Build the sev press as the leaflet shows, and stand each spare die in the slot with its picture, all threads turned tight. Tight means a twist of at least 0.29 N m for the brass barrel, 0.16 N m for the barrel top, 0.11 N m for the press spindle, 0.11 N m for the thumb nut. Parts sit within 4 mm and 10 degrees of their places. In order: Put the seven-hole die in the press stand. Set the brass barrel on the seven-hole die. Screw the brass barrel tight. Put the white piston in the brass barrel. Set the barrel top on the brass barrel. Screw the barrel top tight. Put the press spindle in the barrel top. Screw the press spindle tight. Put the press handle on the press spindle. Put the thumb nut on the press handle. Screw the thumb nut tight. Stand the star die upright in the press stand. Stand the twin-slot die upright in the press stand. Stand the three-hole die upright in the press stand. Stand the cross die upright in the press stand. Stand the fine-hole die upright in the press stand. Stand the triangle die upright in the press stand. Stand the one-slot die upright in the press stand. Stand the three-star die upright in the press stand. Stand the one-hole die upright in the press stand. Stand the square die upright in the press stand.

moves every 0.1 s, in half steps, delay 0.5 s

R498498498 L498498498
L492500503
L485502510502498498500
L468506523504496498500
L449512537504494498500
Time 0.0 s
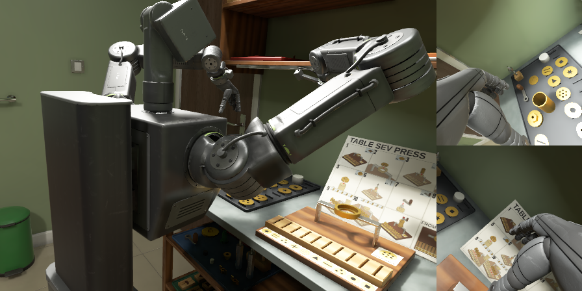C514 R583529467500600500567500574080t513490603i518589604m503590605r489590602l476588586e571492373 L512531522500600500433500426081t513510603i518411604m503410605r489410602l476412586e420492505

L427516553506490495500
L406520569507488493500e416554506
L387526579509486493500e404580509
L376528584509484493500e398598506
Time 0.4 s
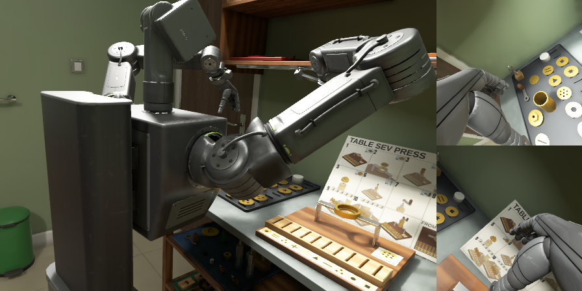C514 R583529467500600500567500574080t513490603i518589604m503590605r489590602l476588586e571492373 L511532523500600500433501426081t513510603i518411604m503410605r489410602l476412586e419493505

L367530583509484493500e398616500
R500500498 L361530578512484495500e403624489
L356532566512484495500e410632479
L351532557512482495500
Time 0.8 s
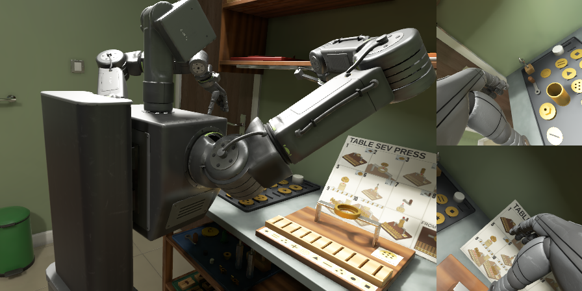C514 R583529467500600500567500574080t513490603i518589604m503590605r489590602l476588586e571492373 L499534532503600504437505422081t513510603i518411604m503410605r489410602l476412586e409499506

L346532547512482495500
L343530539512482495500e428620441
L342530529512484495500e433604426
L339530520512484497500e435582414
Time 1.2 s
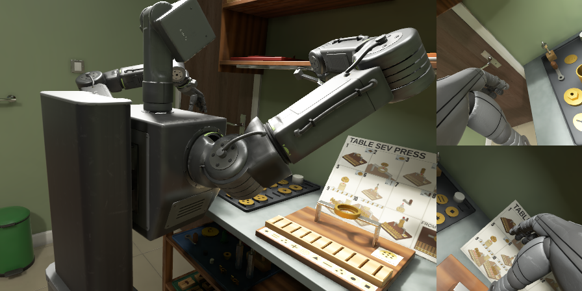C514 R583529467500600500567500574080t513490603i518589604m503590605r489590602l476588586e571492373 L477539546507599510445512418081t513510603i518411604m503410605r489410602l476412586e391517506

L338528508512482497500e434564398
L337528498512482497500e432540382
L340528487512482497500e435518372
L344526483512484499500e445512373
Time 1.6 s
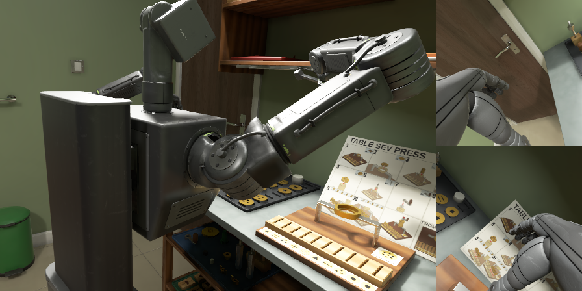C514 R583529467500600500567500574080t513490603i518589604m503590605r489590602l476588586e571492373 L452545555511598517453520414081t513510603i518411604m503410605r489410602l476412586e378540500

L360520481512486499500e463522389
L382518483510488499500e480526416
L410514487508490499500e490526441
L437512490
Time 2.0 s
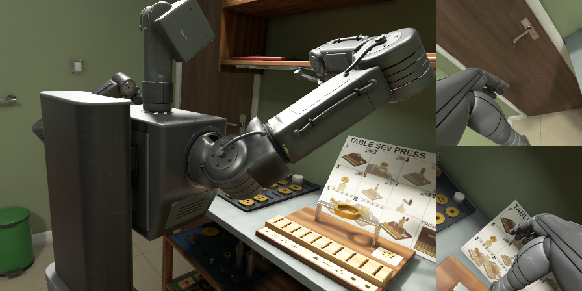C514 R583529467500600500567500574080t513490603i518589604m503590605r489590602l476588586e571492374 L425550557512596524462527411081t513510603i518411604m503410605r489410602l476412586e367552483

L461506492502496500500
L481502494
hold
hold
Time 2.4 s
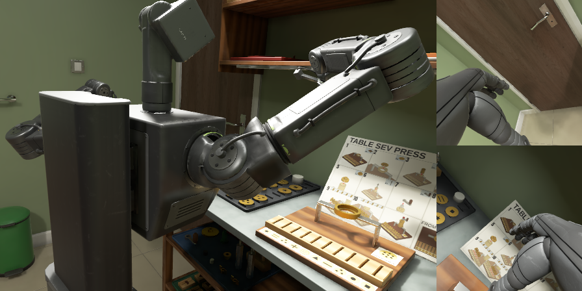C514 R583529467500600500567500574080t513490603i518589604m503590605r489590602l476588586e571492374 L403554554511594531470533410081t513510603i518411604m503410605r489410602l476412586e359556464

hold
hold
hold
L500496496
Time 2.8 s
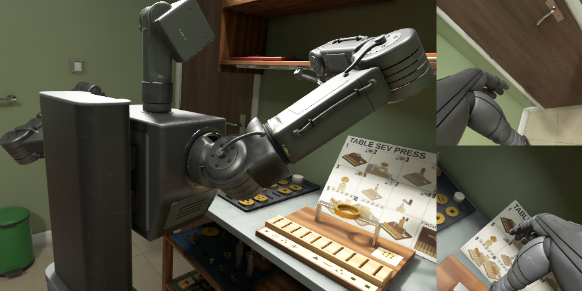C514 R583529467500600500567500574080t513490603i518589604m503590605r489590602l476588586e571492374 L396555554510594532472534410081t513510603i518411604m503410605r489410602l476412586e359558459

L499496494
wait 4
Ri499500500m500493500r500498500
Ri497500500m500474495r500479500l501492504
Ri496500500m501456478r501454487l503466504
Ri496500500m502457461r502451465l506448486
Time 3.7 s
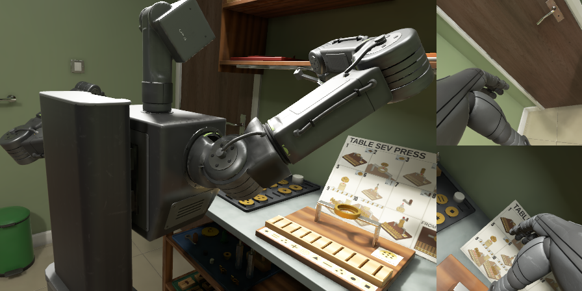C514 R583529467500600500567500574080t513490603i518589604m503590605r489590602l476588586e571492374 L396555553510594532472534410081t513510603i518411604m503410605r489410602l476412586e359558459

Rm501475464r502468455l505457464
Rm501492480r501490470l503480464
Rm500499493r501499487
Rm500500498r500500496
R498500498500498500500t500503501i500493502l500501496
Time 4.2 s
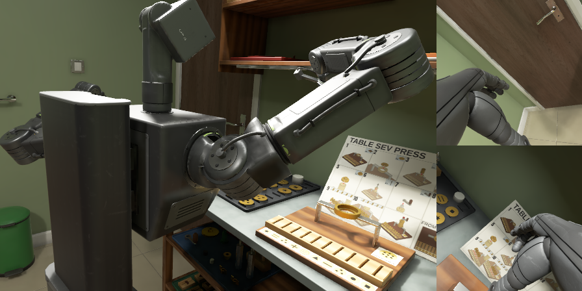C514 R583529467500600500567500574068t513490603i514589604m504552592r490554596l478564592e571492374 L396555553510594532472534410081t513510603i518411604m503410605r489410602l476412586e359558459

R493504509498492496500t500508501i500491501
R486512521497482492500t500511501i500492501
R474524545493468487500t500506500i500495500
R462538566490452481500t500504500i500496500
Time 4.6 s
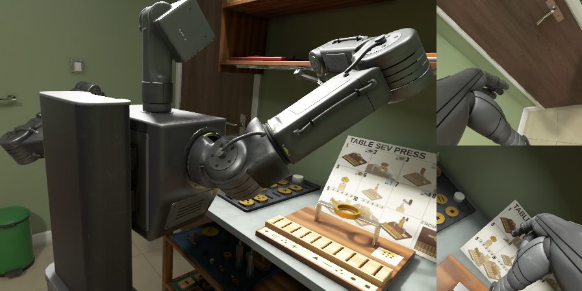C514 R583529467500600500567500574061t513489603i513589604m505537563r492534558l482532554e571492374 L396555553510594532472534410081t513510603i518411604m503410605r489410602l476412586e359558459

R448552587489436473500t500504501i500494501r500500499e498506579
R439564600489424467500t500516500i500485500m500500498r500500498l500500498e495514589
R432574607491416465500t500504500i500496500m500500499r500500499l500500499e493522595
R432580607494414462500t500511499i500490499m500500498r500500499l501500498e495532595
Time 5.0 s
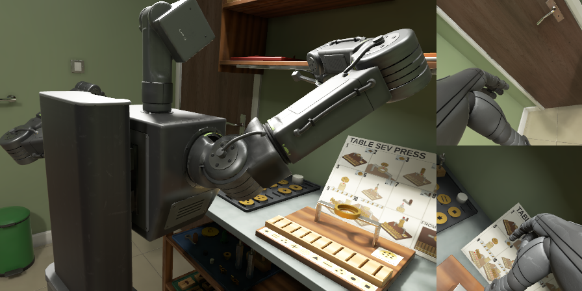C514 R581530469503600499563499578047t513499605i513580605m505537563r492534556l482533551e571492375 L396555553510594532472534410081t513510603i518411604m503410605r489410602l476412586e359558459

R434584607500412462500t500493500i500509500m500500501r500500501l501500501e497542591
R434586605504412461500t500493500i500508500e496550587
R436586605510412461500e496558583
R436588603514412462500e496568581
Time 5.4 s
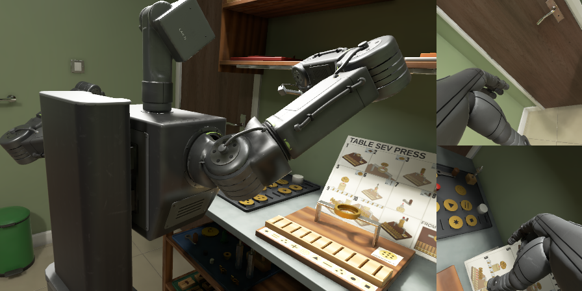C514 R574539484519598495531498595032t513508605i513568606m505537562r492534555l482533549e571493387 L396555553510594532472534410081t513510603i518411604m503410605r489410602l476412586e359558459

R439590600521412464500e495576575
R443590596523414468500
R450584585523422472500
R459574572522432478500
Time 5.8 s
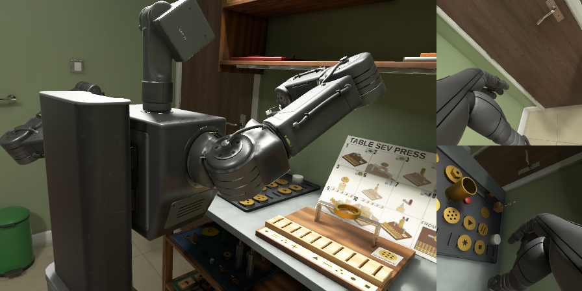C514 R563553503540591509481499598039t513504605i513574606m505537562r492534555l482533550e569499403 L396555553510594532472534410081t513510603i518411604m503410605r489410602l476412586e359558459

R471556553519450484500
R481538534515466489500
R492518517510482495500
R497508506506492497500
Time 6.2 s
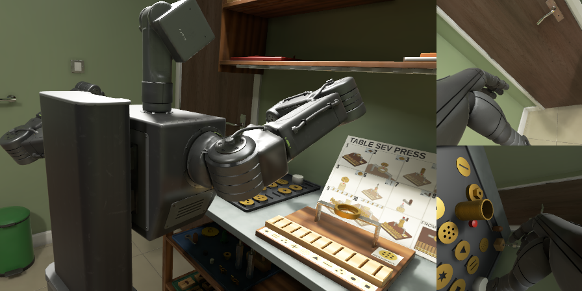C514 R553567521545580539436499577041t513502605i513576606m505537562r492534555l482533550e568511416 L396555553510594532472534410081t513510603i518411604m503410605r489410602l476412586e359558459

hold
R500500498
hold
R500498496
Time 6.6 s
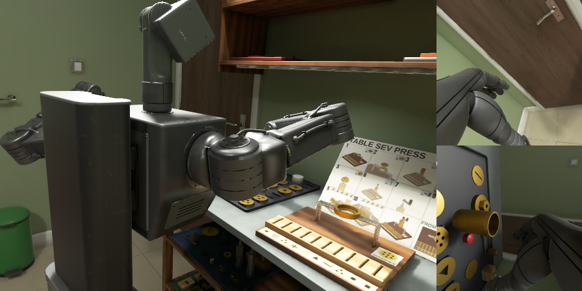C514 R548576530539572558417500556041t513502605i513576606m505537562r492534555l482533550e568525423 L396555554510594532472534410081t513510603i518411604m503410605r489410602l476412586e359558459

hold
R500500496
R500512496
R500528496500498500500
R500552496e497526510
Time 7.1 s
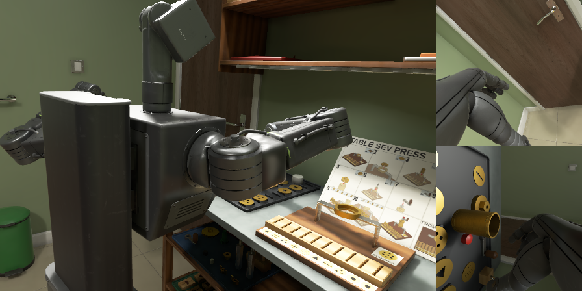C514 R548577531538571560416499554041t513502605i513576606m505537562r492534555l482533550e568528423 L396555553510594532472534410081t513510603i518411604m503410605r489410602l476412586e359558459

R502574496e493530515
R500590496e492542517
R500590496e495556511
R500574496e497554508
R500554496e496546504
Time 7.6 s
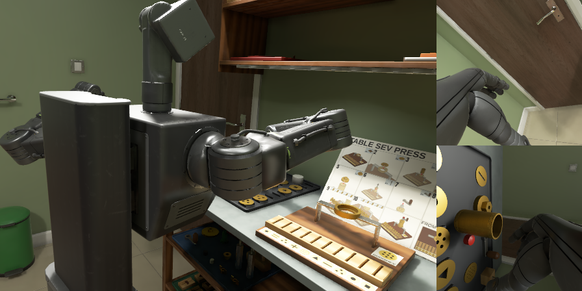C514 R548580531538571560416499554041t513502605i513576606m505537562r492534555l482533550e568529423 L396555553510594532472534410081t513510603i518411604m503410605r489410602l476412586e359558459

R500528496e498528502
R500512496
hold
hold
